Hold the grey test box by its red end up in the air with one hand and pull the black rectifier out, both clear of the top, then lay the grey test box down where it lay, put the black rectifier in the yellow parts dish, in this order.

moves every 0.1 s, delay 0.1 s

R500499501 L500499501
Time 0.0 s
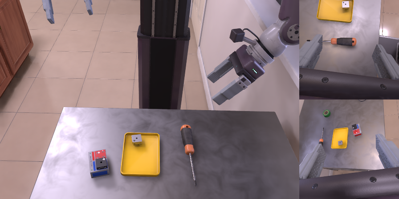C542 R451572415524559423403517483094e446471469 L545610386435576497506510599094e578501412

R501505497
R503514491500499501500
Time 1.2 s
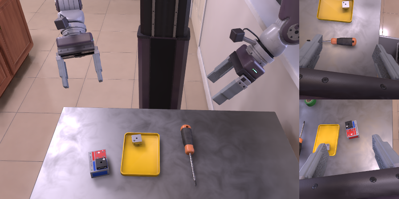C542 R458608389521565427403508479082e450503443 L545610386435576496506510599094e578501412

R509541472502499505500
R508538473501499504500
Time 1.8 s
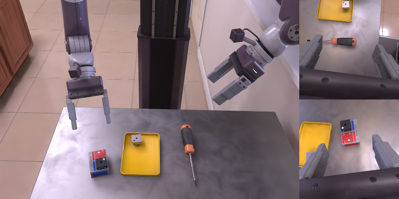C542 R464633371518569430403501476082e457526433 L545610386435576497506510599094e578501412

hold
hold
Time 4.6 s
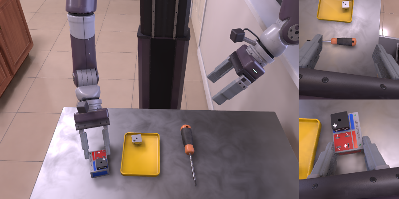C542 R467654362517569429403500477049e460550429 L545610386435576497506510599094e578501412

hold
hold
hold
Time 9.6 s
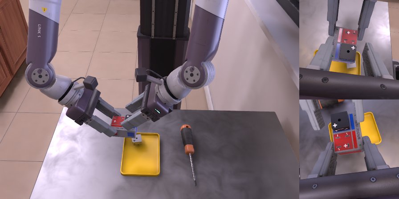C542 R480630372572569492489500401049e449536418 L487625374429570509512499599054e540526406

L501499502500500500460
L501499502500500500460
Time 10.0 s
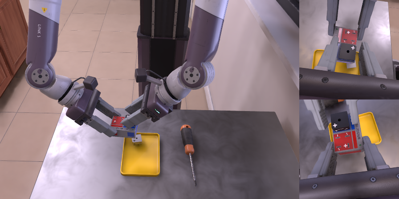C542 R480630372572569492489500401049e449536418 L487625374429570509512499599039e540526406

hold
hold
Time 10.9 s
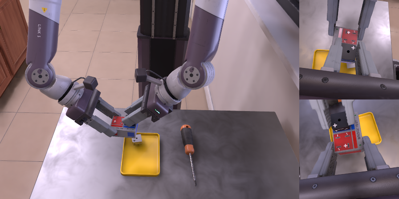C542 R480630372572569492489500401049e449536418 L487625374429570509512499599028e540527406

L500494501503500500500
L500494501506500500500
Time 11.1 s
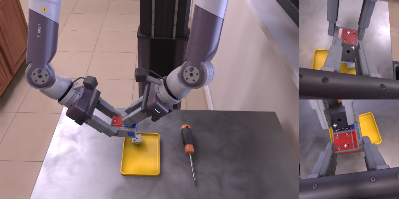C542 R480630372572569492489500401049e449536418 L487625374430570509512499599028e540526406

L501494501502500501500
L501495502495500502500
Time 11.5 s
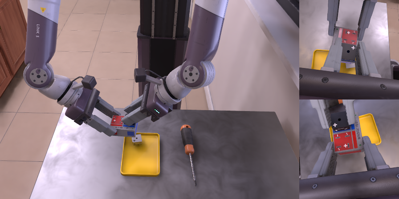C542 R480629372573568492489501401049e449536418 L487624374429570509512499599028e540526406

L502496502498500500500
L501496500507500500500
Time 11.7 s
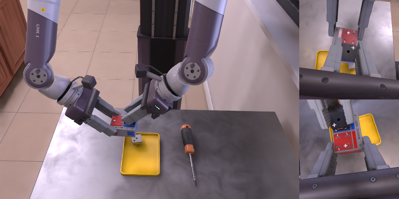C542 R480629372573568492489500401049e449537418 L487623374429570505512504599028e540523407

L501496499512500500500
R501502501500500502500 L501496499511500499500
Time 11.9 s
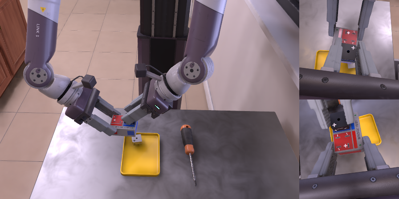C542 R480629372573568492489500401049e449537419 L487623374430571507512501599028e540524407

L501496501503500500500
L501495503493500502500
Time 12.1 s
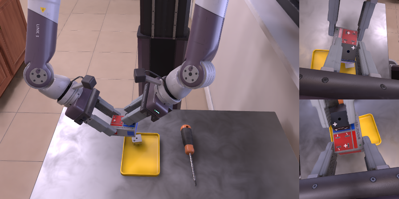C542 R480629372573568492489501401049e449536418 L487623374430570513512493599028e540527406

R501502502 L501495504486500503500
L502495504486500502500
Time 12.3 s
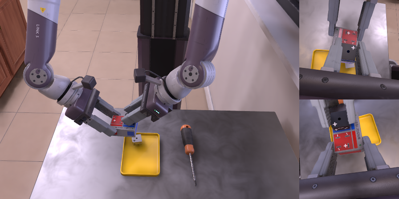C542 R480629372573568492489501401049e449536418 L487623374430570512512495599028e540525406

L502496502497500500500
L501496499509501499500
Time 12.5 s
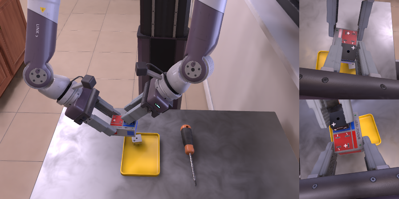C542 R480629372573568492490500401049e449537418 L487623375429570503511508599028e540522407

L501496498516500499500
L501496499515500499500
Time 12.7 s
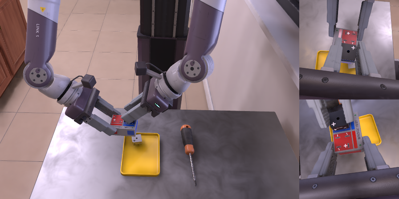C542 R480629372573567492489500401049e449537419 L487622374430571507512502599028e540524407

L502495501503500500500
L502496503491499501500
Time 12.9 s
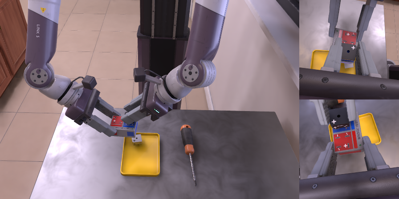C542 R480630372573568492488500401049e449537419 L487622374430570514512493599028e541526406

L502497504490499501500
hold
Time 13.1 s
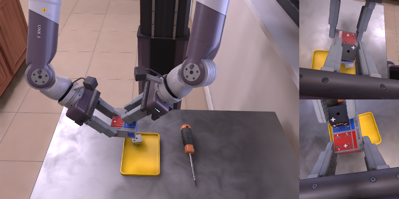C542 R480630372572569492489500401049e449536418 L487621373429570511512496599028e541524406

hold
hold
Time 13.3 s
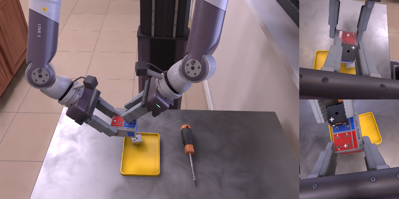C542 R480630372572569492489500401049e449536418 L487621374429570508512500599028e541522407

hold
hold
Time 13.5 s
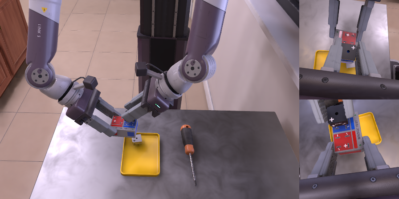C542 R480630372572569492489500401049e449536418 L487621374429570508512500599028e541523407

R499500501500502500500 L501489502
R497501499500504500500 L502480502
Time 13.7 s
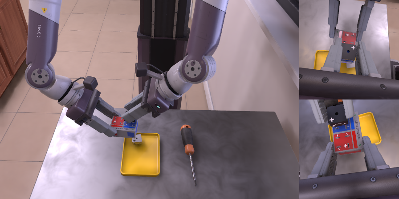C542 R480630372572569492489500401049e449536418 L487621374429570508512500599028e541523407

R495503498500507500500 L505477501
R495504497500511500500 L507481500
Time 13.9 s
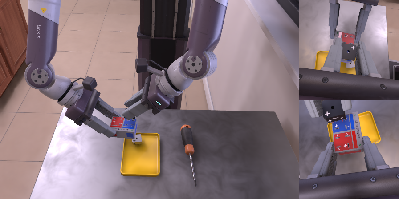C542 R480631371572569490486500401049e449537419 L487617374429570508511500599028e541519407

R494505495500515500500 L506489500
R492505494499518500500
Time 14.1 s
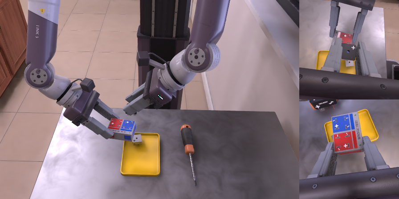C542 R478632370571569485479501402049e448537419 L489613374429570508511500599028e542516408

R491507495500519500500
R490507495500520501500
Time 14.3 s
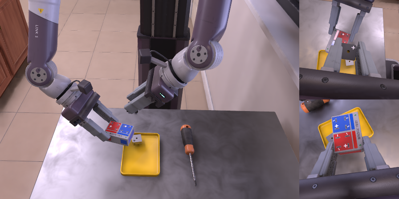C542 R477633369569569476467500406049e448536420 L489612374429570509512500599028e542515408

R491508495500520501500
R492508495500520501500
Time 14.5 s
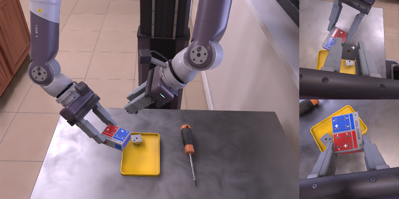C542 R475635367564569467454501411049e447536422 L489612374429570509512500599028e542515408

R493509496500520500500
R493509496500520500500
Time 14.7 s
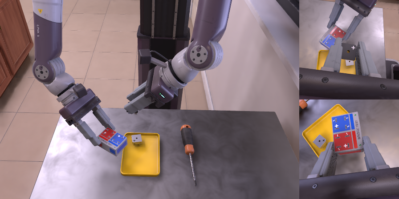C542 R473637366559569458442501419049e448536423 L489612374429570509512500599028e542515408

R493509497500519501500
R494509497500519501500
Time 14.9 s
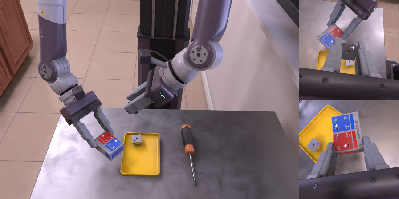C542 R472639365554569452433501426049e449538424 L489612374429570509512500599028e542515408

R495510497499520500500
R495511498499520500500
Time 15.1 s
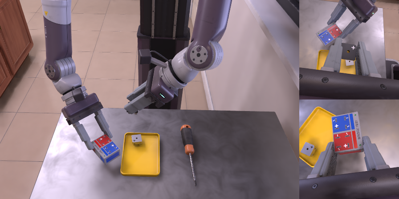C542 R470641364547570445424501436049e451538425 L489612374429570509512500599028e542515408

R495510498500520501500
R496510499500519501500
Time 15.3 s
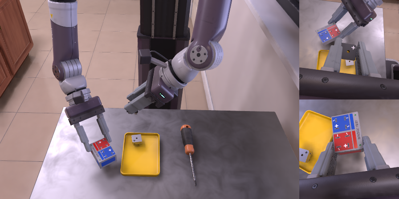C542 R468644363537569438413501450049e453541427 L489612374429570509512500599028e542515408

R498509499500518501500
R498509500500515501500
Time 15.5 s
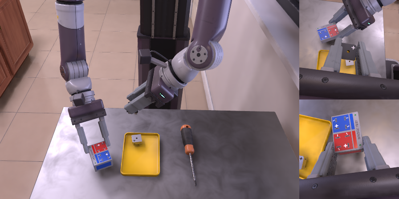C542 R467646363527570433407501463049e456542428 L489612374429570508512500599028e542515408

R499511500499509500500
R500515501
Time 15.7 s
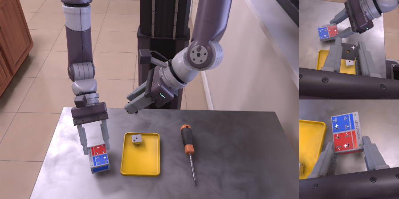C542 R467649363519570431404500474049e459544429 L489612374429570508512500599028e542515408

R501512501
R501506500
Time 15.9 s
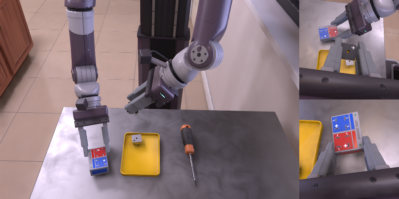C542 R466651363517570430403501476049e460548430 L489612374429570508512500599028e542515408

R501501501
hold
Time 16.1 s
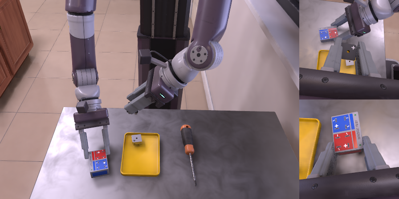C542 R466654363517569430403501476049e460550430 L489612374429570508512500599028e542515408

hold
hold
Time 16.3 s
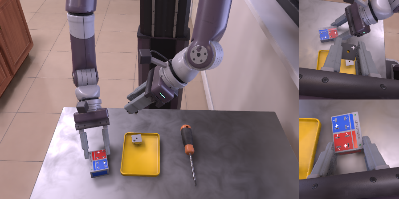C542 R466654363517569430403500476049e460550430 L489612374429570508512500599028e542515408

R501500501500500501533
hold
R501500501500500500500
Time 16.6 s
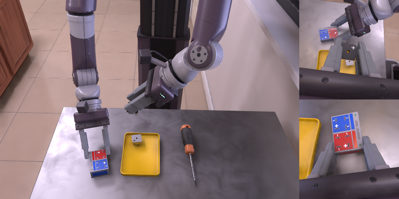C542 R466654363517569430403500476054e460550430 L489612374429570508512500599028e542515408

hold
R500494503 L501502500500498500500
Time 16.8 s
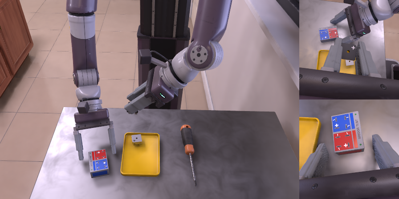C542 R467654363517569430403500476082e460550430 L489612374429570508512500599028e542515408

R499488507 L503508497500495500500
R498479512 L506516493500491500500
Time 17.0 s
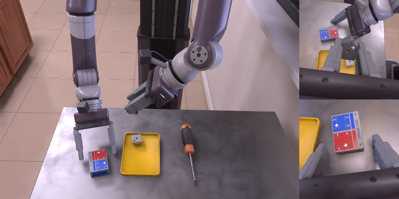C542 R467653363517569430403500477082e460549430 L489613373429570508511500599028e542515408

R497472516 L508521490499488500500
R494466520500499500500 L509525487499485500500
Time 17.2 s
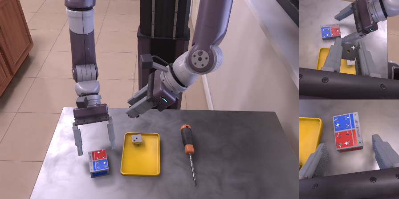C542 R466650365517569430403500476082e460545431 L490616372429570504505499600028e543518407

R489462522500498500500 L510529486499482500500
R485462522500496500500 L510532486499481500500
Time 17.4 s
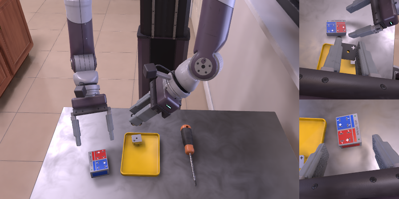C542 R465643369517569430403500476082e458537432 L492621369429570497495499600028e543521406

R483466520500496500500 L510532486499481500500
R484472516500496499500 L509533488499481499500
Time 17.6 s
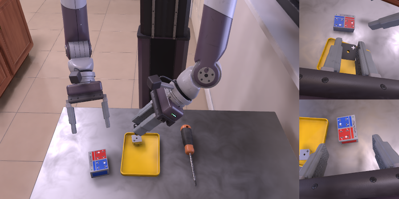C542 R462635374518569430403500474082e455529435 L494628366430570488482499598028e544526406

R487479512 L508533490499481499500
R491486507500498500500 L506531492499484500500
